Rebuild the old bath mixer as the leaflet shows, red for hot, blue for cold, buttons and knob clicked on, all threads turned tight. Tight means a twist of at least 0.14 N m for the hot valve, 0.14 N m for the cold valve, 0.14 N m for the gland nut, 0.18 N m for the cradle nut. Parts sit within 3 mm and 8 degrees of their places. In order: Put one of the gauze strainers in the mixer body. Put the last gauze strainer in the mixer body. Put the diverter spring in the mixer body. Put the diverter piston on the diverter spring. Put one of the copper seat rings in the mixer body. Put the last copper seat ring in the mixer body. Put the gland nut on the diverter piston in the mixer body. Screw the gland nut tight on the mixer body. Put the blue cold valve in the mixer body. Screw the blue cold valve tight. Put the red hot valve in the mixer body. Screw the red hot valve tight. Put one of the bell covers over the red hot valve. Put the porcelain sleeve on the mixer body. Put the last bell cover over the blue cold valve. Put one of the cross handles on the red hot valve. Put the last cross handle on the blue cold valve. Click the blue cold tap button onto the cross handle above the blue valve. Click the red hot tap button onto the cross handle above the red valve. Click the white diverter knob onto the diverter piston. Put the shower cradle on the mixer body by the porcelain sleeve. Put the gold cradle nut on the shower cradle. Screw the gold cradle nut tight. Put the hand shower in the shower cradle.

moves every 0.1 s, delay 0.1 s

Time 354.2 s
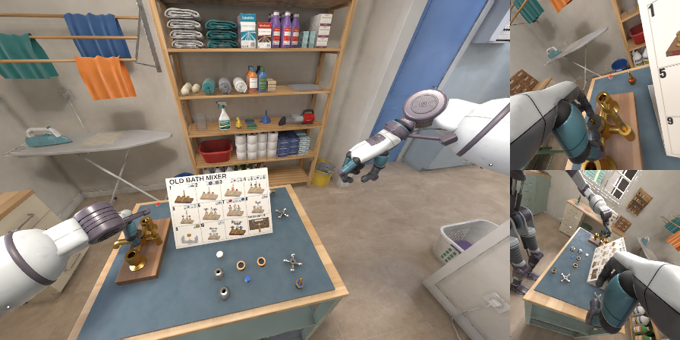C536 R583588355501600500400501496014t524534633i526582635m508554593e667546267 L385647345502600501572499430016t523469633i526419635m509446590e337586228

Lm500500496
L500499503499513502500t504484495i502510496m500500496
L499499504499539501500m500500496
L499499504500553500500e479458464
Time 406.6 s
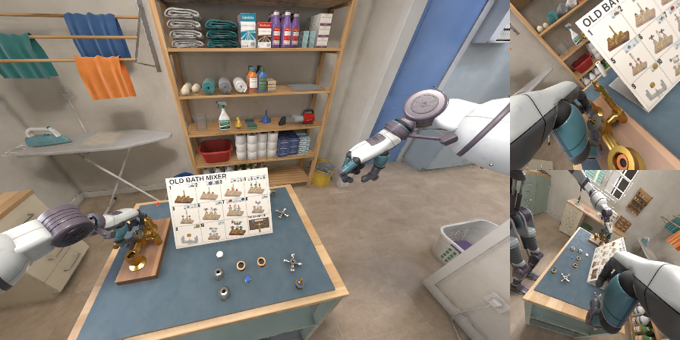C536 R583588355501600500400501496014t524534633i526582635m508554593e667546266 L385648347501600500493500400015t522467634i527419634m508444579e332574219

Lt502489496i501509496
L502499501500498500500t501498499i500502499
Lt501501500i500499500
L501499501500495501500
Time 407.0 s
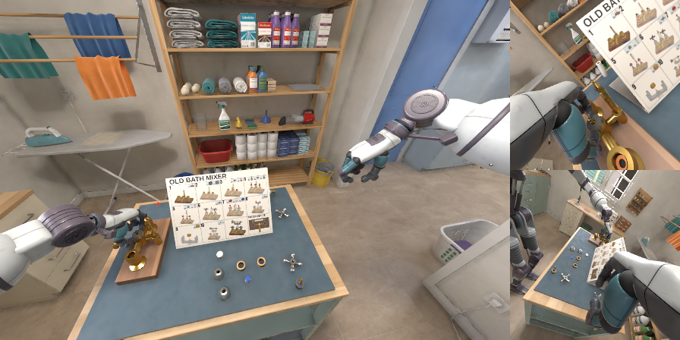C536 R583588355501600500400501496014t524534633i526582635m508554593e667546266 L385648347501600501495501400016t522468634i527418634m508444579e333574219

L501500501499482501500t501501499
L500500501499468500500t501501499i500499500
L500500502500456500500t501504500i500497500
L499499502500449501500t503499499i499500501m500502514
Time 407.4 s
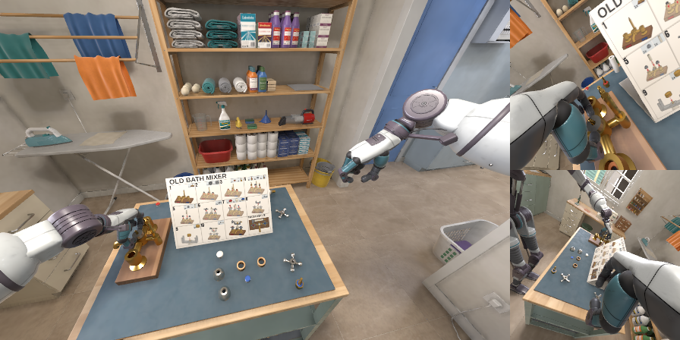C536 R583588355501600500400501496014t524534633i526582635m508554593e667546267 L385648347502600500524499403019t522470634i527417634m508444579e333577220

L499499502499445502500t502498499i499503501e520540540
L498499502499447502500t503491497i500505499m500501510
L498499503499462503500t502485494i501510496m500499499
L497500503499480503500t503478491i503514493m500500496
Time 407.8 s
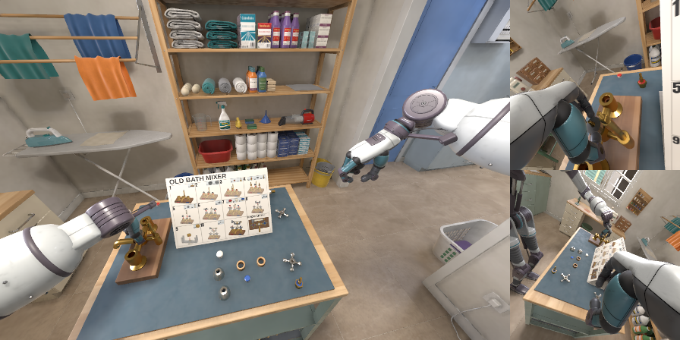C536 R583589355501600500400501496014t524534633i526582635m508554593e666546267 L385648347502600501582499443019t523472635i526420634m508446592e340592233

Lt503479492i502511495m500500496
L495499503499498501500m500500496
Lm500500496
Lm500500496
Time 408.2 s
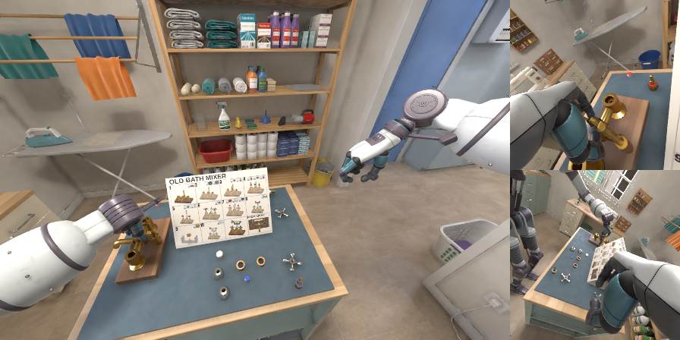C536 R583588355501600500400501496014t524534633i526582635m508554593e666546267 L385648347500600501587500451016t524470635i526421634m509446586e343596238

Li502512494m500500496
L495500504499509500500t502481492m500500496
L495500504499530500500
L496500504499547499500m500499497
